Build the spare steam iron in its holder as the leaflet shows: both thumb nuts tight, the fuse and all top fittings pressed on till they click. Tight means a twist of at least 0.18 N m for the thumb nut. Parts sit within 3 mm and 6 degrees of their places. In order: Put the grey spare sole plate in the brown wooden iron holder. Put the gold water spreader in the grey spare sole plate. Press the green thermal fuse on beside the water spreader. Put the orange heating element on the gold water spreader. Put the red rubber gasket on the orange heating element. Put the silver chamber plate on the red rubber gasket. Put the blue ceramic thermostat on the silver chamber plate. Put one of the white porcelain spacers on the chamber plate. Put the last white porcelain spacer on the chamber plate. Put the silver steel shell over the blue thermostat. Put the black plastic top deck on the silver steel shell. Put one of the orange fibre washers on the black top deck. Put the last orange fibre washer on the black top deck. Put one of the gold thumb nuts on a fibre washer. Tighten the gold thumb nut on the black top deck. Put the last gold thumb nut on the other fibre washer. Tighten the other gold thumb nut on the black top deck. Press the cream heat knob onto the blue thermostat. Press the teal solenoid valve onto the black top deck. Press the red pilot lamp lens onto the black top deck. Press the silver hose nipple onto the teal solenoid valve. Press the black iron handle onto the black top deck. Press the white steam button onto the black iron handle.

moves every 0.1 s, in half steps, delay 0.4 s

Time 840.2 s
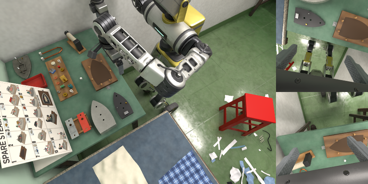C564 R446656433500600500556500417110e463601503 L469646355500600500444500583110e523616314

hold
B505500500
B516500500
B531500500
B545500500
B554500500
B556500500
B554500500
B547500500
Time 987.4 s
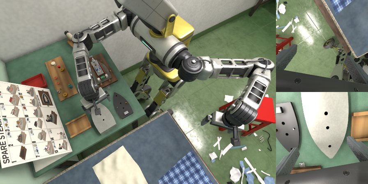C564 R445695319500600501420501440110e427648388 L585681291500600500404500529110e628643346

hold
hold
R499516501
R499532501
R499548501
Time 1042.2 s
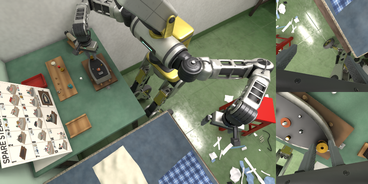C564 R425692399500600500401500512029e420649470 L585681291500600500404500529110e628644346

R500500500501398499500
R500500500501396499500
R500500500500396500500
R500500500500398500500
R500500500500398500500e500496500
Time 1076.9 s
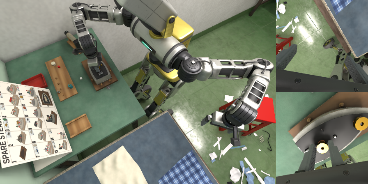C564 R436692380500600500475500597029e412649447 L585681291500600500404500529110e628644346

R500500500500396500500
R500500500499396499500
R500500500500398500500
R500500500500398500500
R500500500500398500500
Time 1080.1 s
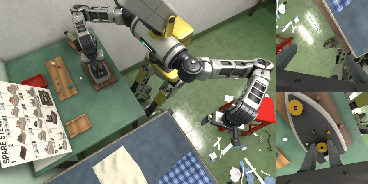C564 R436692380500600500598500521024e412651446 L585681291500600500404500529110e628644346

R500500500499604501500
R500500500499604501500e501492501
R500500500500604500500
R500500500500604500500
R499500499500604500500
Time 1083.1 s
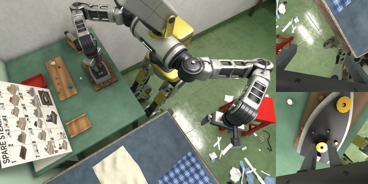C564 R436692380500600500547500588024e412648447 L585681291500600500404500529110e628644346

hold
R499500499500500500514
R499500499500500500505
hold
hold
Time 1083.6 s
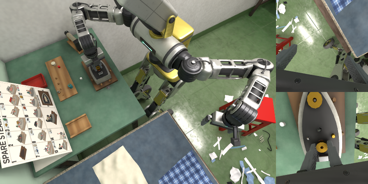C564 R436692380500600500581500558024e412648447 L585681291500600500404500529110e628644346

R501500501500476500500e500494503
R500500500500434500500
R500500500500406500500
R500500500500398500500
R500500500500396500500
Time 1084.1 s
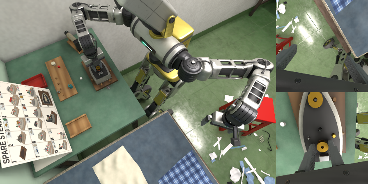C564 R436692380500600500580500560029e412648447 L585681291500600500404500529110e628644346

R500500500500396500500
R500500500500398500500e500498500
R500500500500398500500
R500500500499396499500
R500500500499396499500
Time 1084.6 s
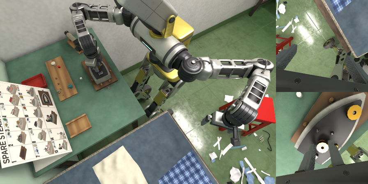C564 R436692380500600500504500600029e412649446 L585681291500600500404500529110e628644346

R500500500500398500500
R500500500500398500500
R500500500500396500500e500498500
R499500501500396500500
R500500500500398500500
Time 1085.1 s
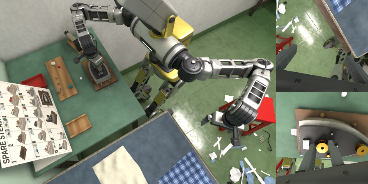C564 R436692380500600500419500559029e412649447 L585681291500600500404500529110e628644346

R500500500500398500500
R500500500500396500500
R500500500500396500500
R500500500500398500500e500498500
R500500500500398500500
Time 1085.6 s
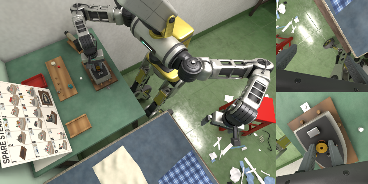C564 R436692380500600500406500466029e412650447 L585681291500600500404500529110e628644346

R500498500500396500500
R500498500500396500500
R500500500500398500500
R500500500501398499500e500498497
R500500500501396499500
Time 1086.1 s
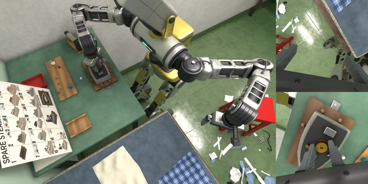C564 R436692380500600500476500403029e412650447 L585681291500600500404500529110e628644346

R500500500500396500500
R500502500500398500500
R500500500500398500500
R500498500500396500500
R500500500500396500500e500496500
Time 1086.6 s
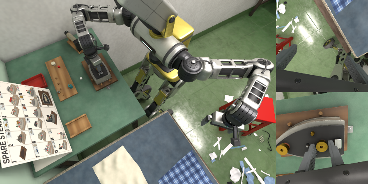C564 R436691380500600500568500426029e412651446 L585681291500600500404500529110e628644346

R500500500500420500500
R500500500500462500500
R500500500
hold
hold
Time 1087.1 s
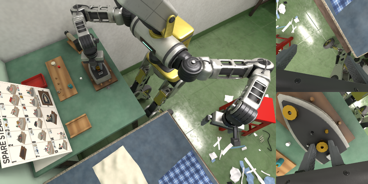C564 R436692380500600500599500513029e412651446 L585681291500600500404500529110e628644346

R500500500500500500471
hold
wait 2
R499500499500524500500
R499500499500566500500
R499500499500594500500
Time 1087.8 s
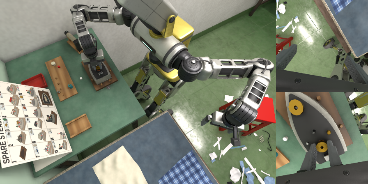C564 R436692380500600500597500522024e412651446 L585681291500600500404500529110e628644346

R499500499500604500500
R499500499500604500500
R499500499500604500500e500492500
R499500499499606501500
R499500499499606501500
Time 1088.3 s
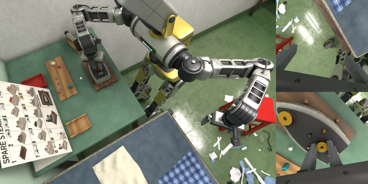C564 R436692380500600500598500481024e412651446 L585681291500600500404500529110e628644346

R499500499500604500500
R499500499500604500500
R499500499500604500500
R500500497500604500500
R500500497501604501500e499492499
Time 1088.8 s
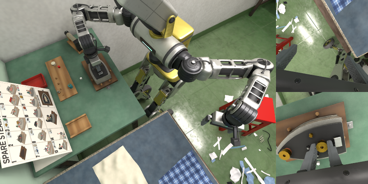C564 R436692380500600500538500408024e412650447 L585681291500600500404500529110e628644346

R500500497501604501500
R500500497500604500500
R500500497499606501500
R500500497499606501500
R499500499500604500500
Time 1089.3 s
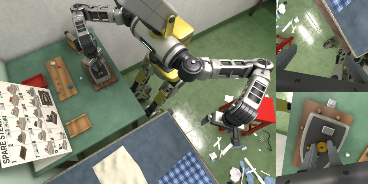C564 R436692380500600500445500417024e412650447 L585681291500600500404500529110e628644346

R499500499500604500500
R499500499500604500500e500492497
R499500499500602500500
R499500499500602500500
R499500499500604500500
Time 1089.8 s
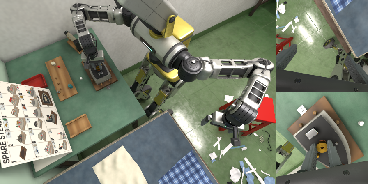C564 R436692380500600500400500490023e412650447 L585681291500600500404500529110e628644346

R499500499500604500500
R499500499500604500500
R499500499500604500500
R499500499501604501500e499490501
R499500499501604501500
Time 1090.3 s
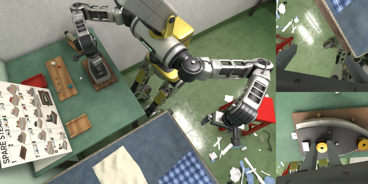C564 R436692380500600500444500583023e412649447 L585681291500600500404500529110e628644346

R500500497500602500500
R500500497500602500500
R500500497500580500500
R500500497500540500500
hold
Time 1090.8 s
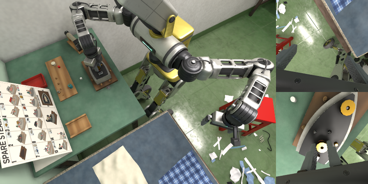C564 R436692380500600500538500592023e412648447 L585681291500600500404500529110e628644346

hold
R500500500500500500500
hold
hold
hold
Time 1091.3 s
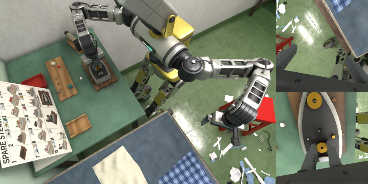C564 R436692380500600500582500557023e412648447 L585681291500600500404500529110e628644346

R500500500500500500515
R500500500500500500506
R500500500500496500500
R500500500500462500500
R500500497500422500500
R500500497500402500500
R500500500500398500500
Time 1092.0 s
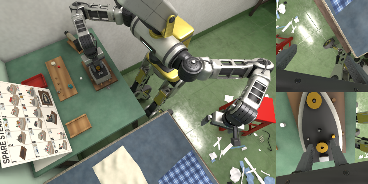C564 R436692380500600500582500557028e412648447 L585681291500600500404500529110e628644346

R500500500500396500500
R500500500500396500500
R500500500500398500500e500498500
R500500500500398500500
R500500500500396500500
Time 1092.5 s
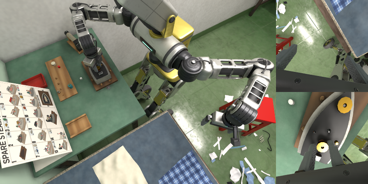C564 R436692380500600500528500596029e412649447 L585681291500600500404500529110e628644346

R500500500500396500500
R500500500500396500500
R500500500500398500500
R500500500500398500500e500496503
R500500500500396500500
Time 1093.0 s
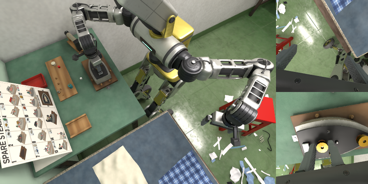C564 R436692380500600500435500576029e412649446 L585681291500600500404500529110e628644346

R500500500500396500500
R500500500500398500500
R500500500500398500500
R500500500501396499500
R500500500501396499500
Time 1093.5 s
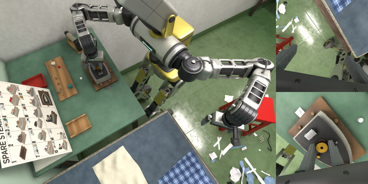C564 R436692380499600500400499499029e412649447 L585681291500600500404500529110e628644346

R500500500499398499500
R500500500499398499500e500496506
R500500500500396500500
R500498500500396500500
R500500500500396500500
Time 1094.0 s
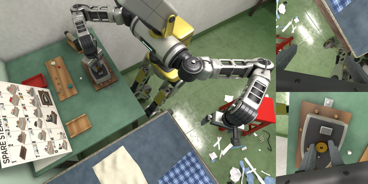C564 R436692380500600500446500416029e412651446 L585681291500600500404500529110e628644346

R500500500500398500500
R500500500500398500500
R500500500500396500500
R500500500500396500500
R500500500500398500500e500496497
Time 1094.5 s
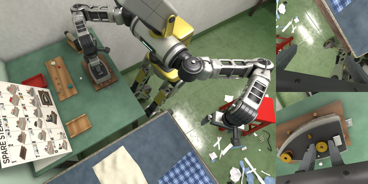C564 R436692380500600500548500412029e412651447 L585681291500600500404500529110e628644346

R500500500500400500500
R500500500500432500500
R500500500500474500500
hold
R500500500500500500500
